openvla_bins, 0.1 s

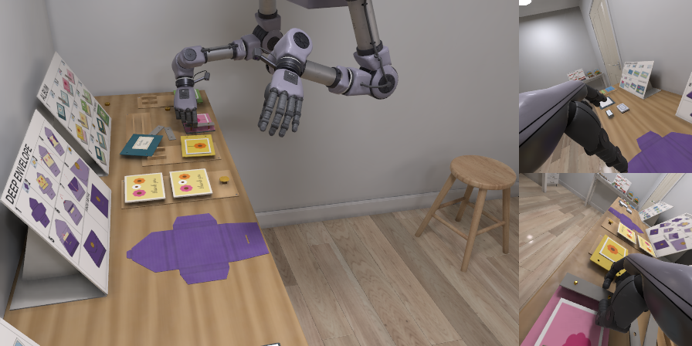R -237 -167 1719, 3 86 52, 12 51 -85, 9, tips 16 29 109, 22 61 110, 5 43 67, -12 41 60, -27 39 54. L 12 -107 1081, -36 93 13, -12 -18 98, 96, tips 15 12 123, 26 -105 124, 5 -106 125, -16 -106 122, -40 -102 103. Base. Camera 752, 3 -86 -50

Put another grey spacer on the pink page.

128 131 130 128 128 128 0 128 128 128 128 128 128 128 128 128 128 128 128 128 128 128 128 128 128 128 128 128 255 128 128 128 128 128 128 128 128 128 128 128 128 128 128 128 128 128 128
